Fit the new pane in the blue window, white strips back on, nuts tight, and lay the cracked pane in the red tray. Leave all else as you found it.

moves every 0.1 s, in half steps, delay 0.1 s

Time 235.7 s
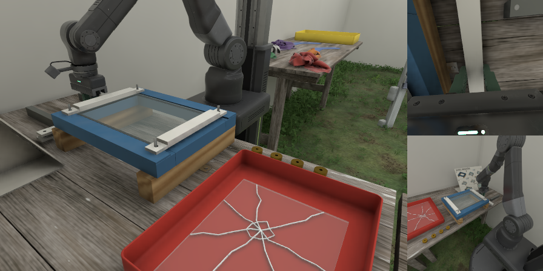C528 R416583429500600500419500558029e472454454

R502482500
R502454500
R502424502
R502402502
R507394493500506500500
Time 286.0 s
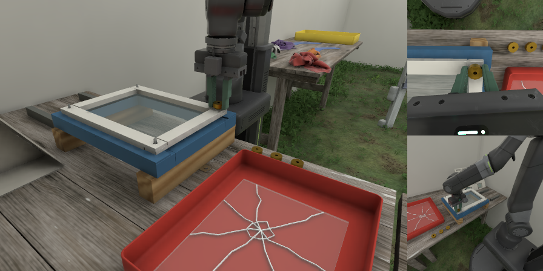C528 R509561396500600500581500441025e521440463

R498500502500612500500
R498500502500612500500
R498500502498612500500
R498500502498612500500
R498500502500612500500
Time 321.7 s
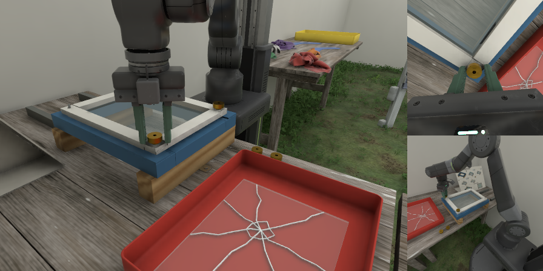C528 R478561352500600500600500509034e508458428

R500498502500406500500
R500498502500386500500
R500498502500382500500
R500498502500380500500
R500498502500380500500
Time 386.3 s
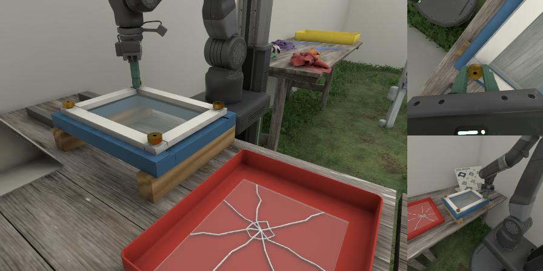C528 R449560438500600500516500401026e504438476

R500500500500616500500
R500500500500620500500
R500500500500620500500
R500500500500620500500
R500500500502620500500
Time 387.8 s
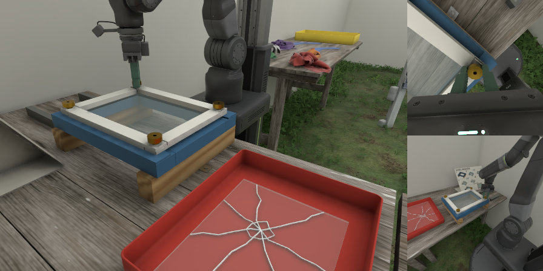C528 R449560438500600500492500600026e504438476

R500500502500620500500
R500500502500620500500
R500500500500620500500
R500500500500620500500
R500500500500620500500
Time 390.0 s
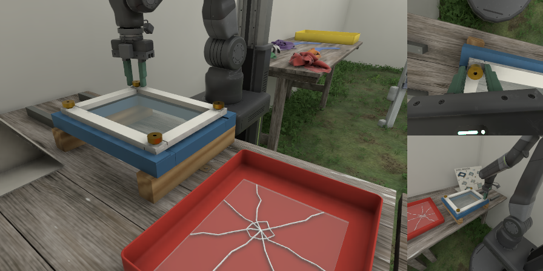C528 R449560438500600500598500479034e504438476

R502500500500380500500
R502500500500380500500
R502498500500380500500
R500500500500380500500
R500500500500380500500
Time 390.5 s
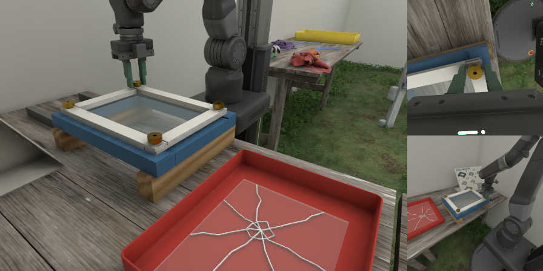C528 R449560438500600500562500578034e504438476

R500500502500380500500
R502498502500380500500
R502498500500380500500
R500500500500380500500
R500500500500380500500
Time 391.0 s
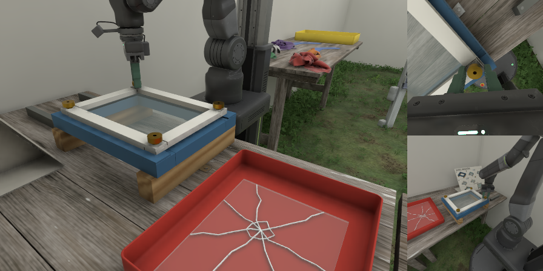C528 R449560438500600500457500590034e504438476

R500500500500380500500
R502498500500380500500
R502500500500380500500
R502500500500380500500
R500500500500380502500
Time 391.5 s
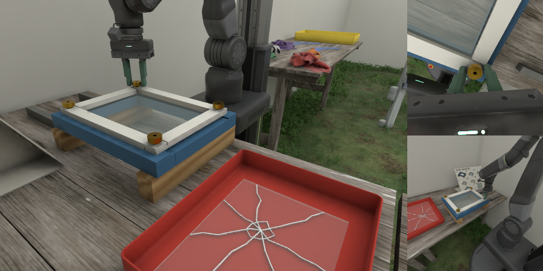C528 R449561438501600500400501501034e504438476

R500498502500380502500
R502498502500380500500
R502500500500380500500
R500500500500380500500
R500500500500380500500
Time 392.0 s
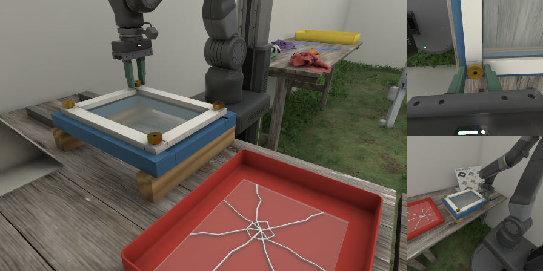C528 R449561438500600500456500410034e504438476

R500500500500388500500
R502500500500430500500
R502498500500474500500
hold
hold
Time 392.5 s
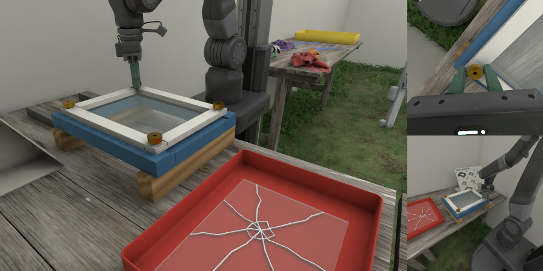C528 R449560438500600500519500402034e504438476

R500500502500502500466
hold
hold
hold
R502500500500508500500
R502500500500548500500
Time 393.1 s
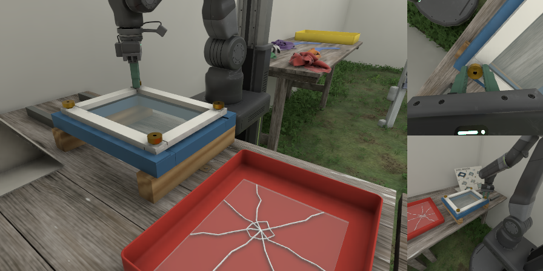C528 R449560438500600500519500402027e504438476

R502500500500594500500
R502500500500616500500
R502500500500620500500
R502500500500620500500
R502500500500620500500
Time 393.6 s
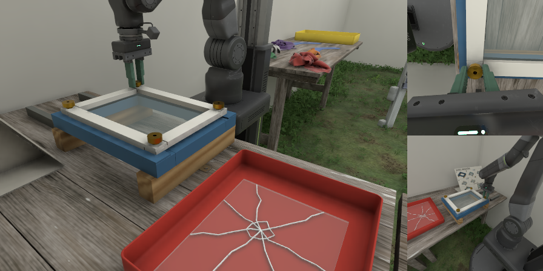C528 R449561438500600500443500418026e504438476

R502500500500620500500
R500500500500620500500
R500500500500620500500
R500500500500622500500
R500500500500622500500
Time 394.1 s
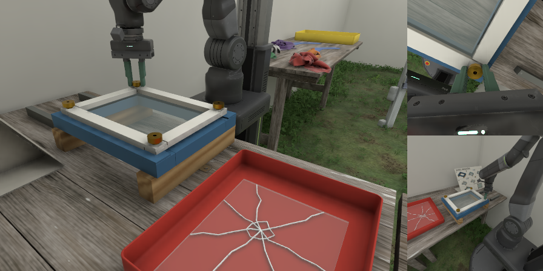C528 R449561438500600500401500515026e504438476

R500500500500620500500
R500500500500620500500
R500500500500620500500
R500500500500620500500
R500500500500622500500
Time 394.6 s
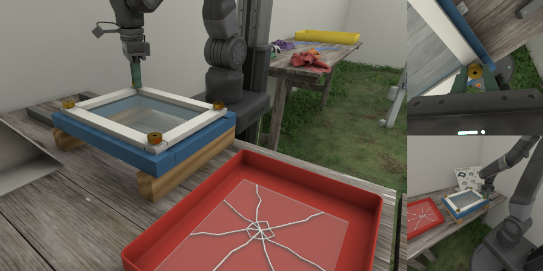C528 R449561438500600500470500595026e504438476

R500500500500622500500
R500500502500620500500
R500500502500620500500
R500500502500620500500
R500500502500620500500
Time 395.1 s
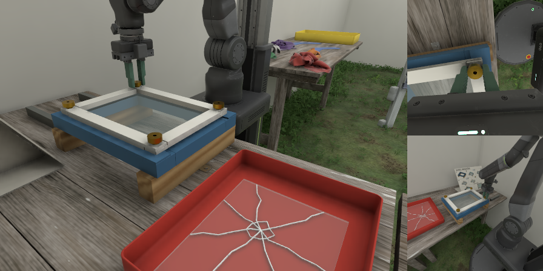C528 R449561438500600500573500568026e504438476

R500500502500620500500
R500500502500620500500
R500500502500612500500
R502500502500572500500
hold
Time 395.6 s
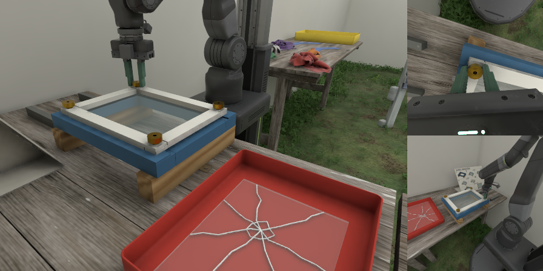C528 R449561438500600500594500467026e504438475

R502500502500504500500
hold
R502500502500500500510
R502500502500500500508
hold
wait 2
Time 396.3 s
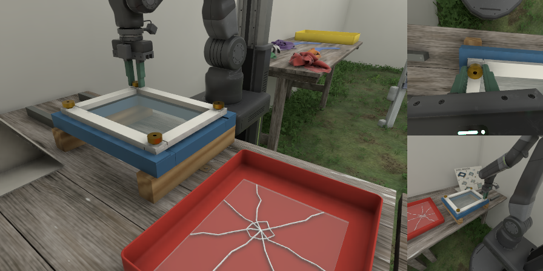C528 R449561438500600500590500456026e504438475

hold
R500498500498492500500
R500498500498450500500
R500498500500406500500
R502500500500384500500
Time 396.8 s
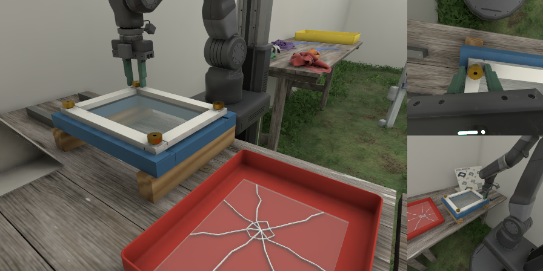C528 R449561438500600500595500470034e504438476

R502500500500380500500
R500500500500380500500
R500500500500380500500
R502500500500380500500
R502498502500380500500
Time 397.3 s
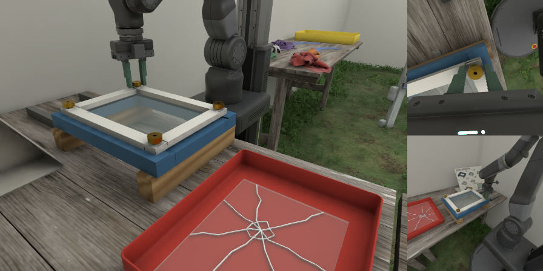C528 R449561438500600500570500571034e504438476

R500498500500380500500
R500500500500380500500
R502500500500380500500
R502500502500380500500
R500498500500380500500
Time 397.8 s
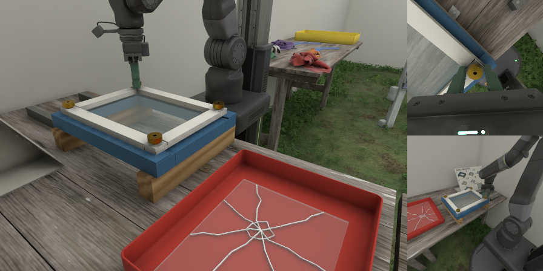C528 R449561438500600500467500594034e504438476

R500500500500380500500
R500500500500380500500
R502500502500380500500
R502498500500380500500
R502498500500380500500
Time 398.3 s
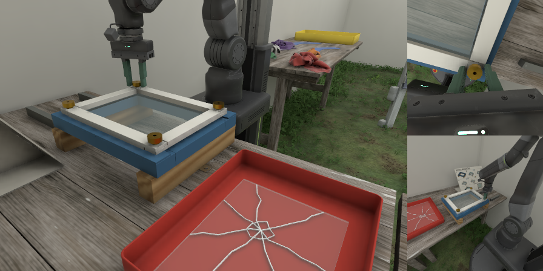C528 R449561438500600500401500511034e504438476

R500500500500380500500
R500500500500380500500
R500500500500380500500
R502500500500380500500
R502500502500380500500
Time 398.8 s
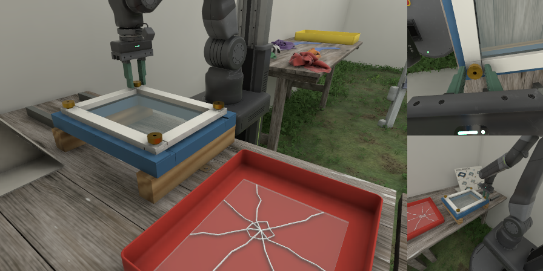C528 R449561438500600500446501416034e504438475

R502498502500388500500
R500498500498430500500
hold
hold
R502500500500500500500
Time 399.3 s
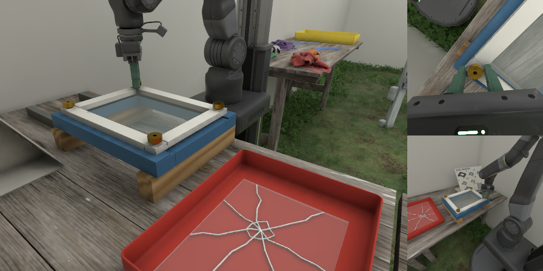C528 R449561438501600500519500402034e504438476

hold
R500500502500500502466
hold
R502498500500500500500
hold
hold
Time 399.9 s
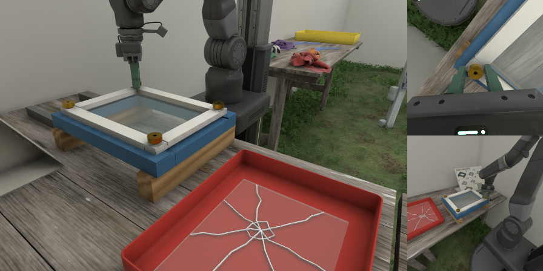C528 R449561438500600500519500402029e504438476

hold
R500500500500508500500
R500500500500550500500
R500500500500594500500
R500500500500616500500
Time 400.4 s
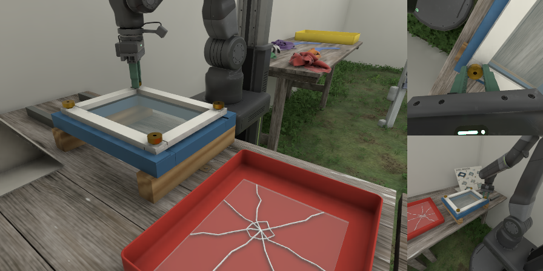C528 R449561438500600500494500400027e504438476

R500500500500620500500
R500500500500620500500
R500500500500620500500
R500500500500620500500
R500500500500622500500
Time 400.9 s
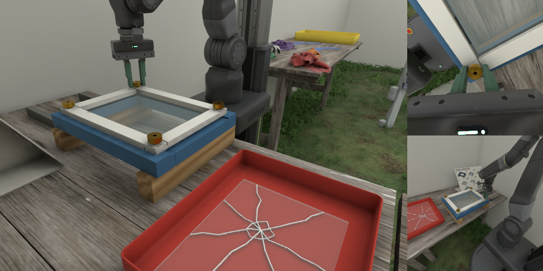C528 R449561438500600500408500461027e504438476

R500500500500622500500
R500500500500620500500
R500500500500620500500
R500500500500620500500
R500500500500620500500
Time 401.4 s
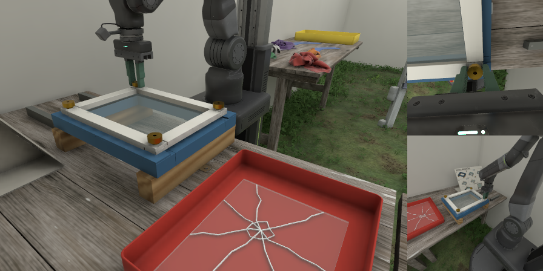C528 R449561438500600500424500565027e504438475

R500500500500620500500
R500500500500622500500
R500500500500622500500
R500500500500620500500
R500500500500620500500
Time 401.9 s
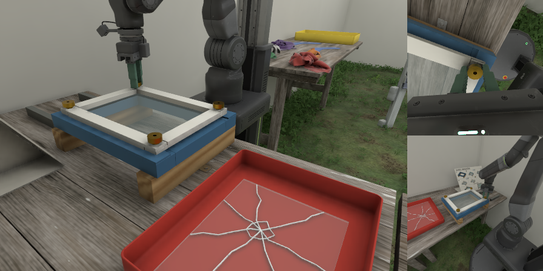C528 R449561438500600500526500597027e504438475

R500500500500620500500
R500500500500620500500
R500500500500620500500
R500500500500622500500
R500500500500622500500
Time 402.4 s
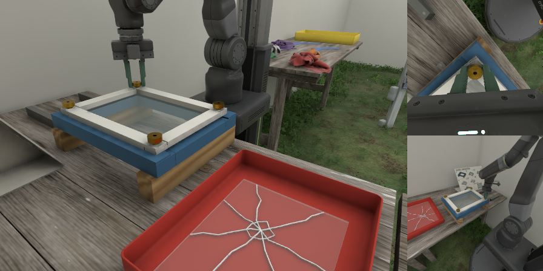C528 R449561438500600500598500520027e504438475

R500500500500612500500
R500500500500570500500
R500500500500526500500
hold
hold
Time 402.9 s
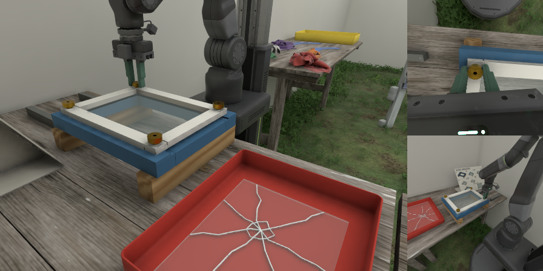C528 R449561438500600500590500456027e504438475

R500500500500500500510
R500500500500500500507
hold
hold
R502498502500492500500
R502498502500452500500
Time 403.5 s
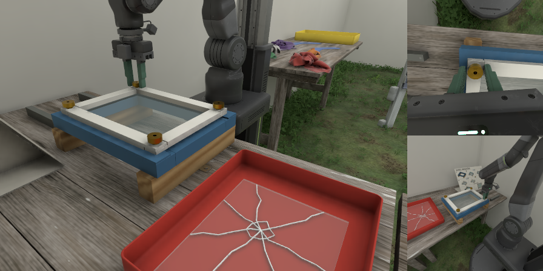C528 R449561438500600500590500457034e504438475

R502500500500408500500
R500500500500386500500
R500500500500380500500
R502498500500380500500
R502500500500380500500
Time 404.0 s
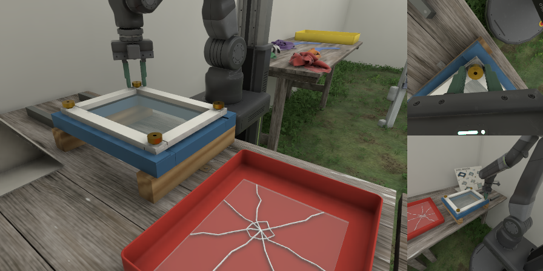C528 R449561438500600500590500544034e504438475

R502500502500382500500
R500500502500382500500
R500498500500380500500
R500498500500380500500
R502500500500382500500
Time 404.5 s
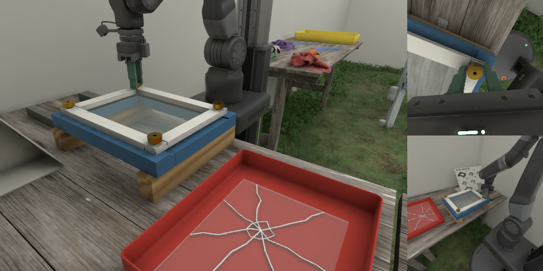C528 R449561438500600500501500600034e504438475

R502500500500382500500
R500500500500380500500
R500500500500380500500
R500500500500382500500
R502498500500382500500
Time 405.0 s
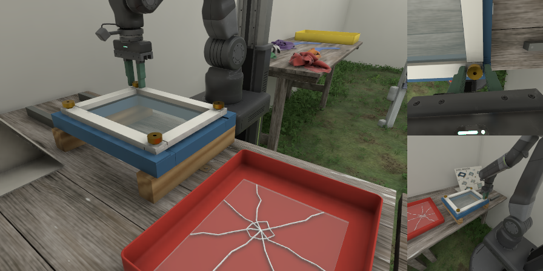C528 R449561438500600500411500546034e504438475

R502498502500380500500
R502500502500380500500
R500500500500382500500
R500500500500382500500
R500500500500380500500
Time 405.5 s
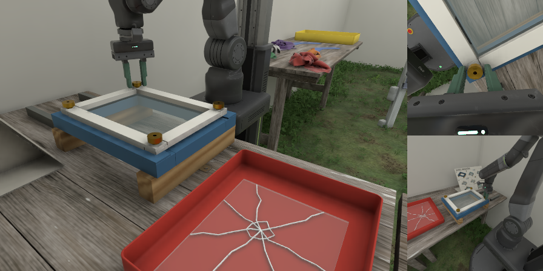C528 R449561438500600500419500441034e504438475

R502500500500380500500
R502498500500382500500
R502498500500382500500
R500500500498380500500
R500500502498388500500
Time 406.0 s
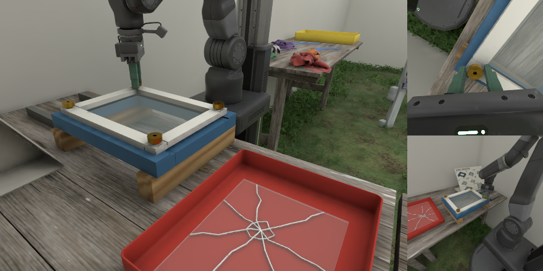C528 R449561438500600501517500401034e504438475

R500500502500430502500
hold
R502498500500496500500
hold
hold
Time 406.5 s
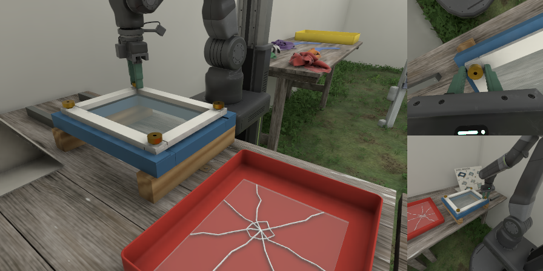C528 R449561438500600500556500417034e504438475

R500500500500502500466
hold
hold
hold
R502500502500508500500
